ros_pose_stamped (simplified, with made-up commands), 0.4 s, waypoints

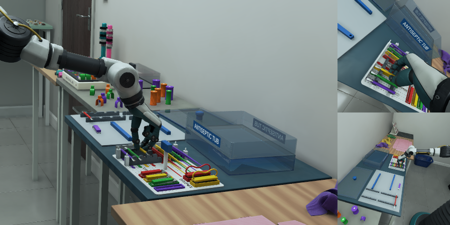R 348 -674 41, -16 7 -99, 90 -39 -17, 3, tips 15 38 124, 24 56 126, 7 56 125, -10 42 58, -22 42 52. Base. Camera -818 -1726 542, 75 61 -24, 64 -76 6
pose: {position: {x: 0.3480, y: -0.6744, z: 0.0409}, orientation: {x: -0.833, y: -0.546, z: 0.047, w: 0.073}}
gripper: {position: 0.0030}
thumb: {thumb_x: 0.0148, thumb_y: 0.0383, thumb_z: 0.1244}
index: {index_x: 0.0243, index_y: 0.0560, index_z: 0.1258}
middle: {middle_x: 0.0067, middle_y: 0.0565, middle_z: 0.1251}
ring: {ring_x: -0.0103, ring_y: 0.0416, ring_z: 0.0577}
little: {little_x: -0.0218, little_y: 0.0415, little_z: 0.0523}
base: {forward: 0.0000, left: 0.0000, turn_left: 0.000}

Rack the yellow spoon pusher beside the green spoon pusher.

pose: {position: {x: 0.3480, y: -0.6747, z: 0.0355}, orientation: {x: -0.838, y: -0.539, z: 0.046, w: 0.074}}
gripper: {position: 0.0000}
thumb: {thumb_x: 0.0156, thumb_y: 0.0456, thumb_z: 0.1222}
index: {index_x: 0.0227, index_y: 0.0525, index_z: 0.1243}
middle: {middle_x: 0.0064, middle_y: 0.0528, middle_z: 0.1234}
ring: {ring_x: -0.0105, ring_y: 0.0417, ring_z: 0.0576}
little: {little_x: -0.0212, little_y: 0.0407, little_z: 0.0528}
base: {forward: 0.0000, left: -0.0001, turn_left: 0.000}
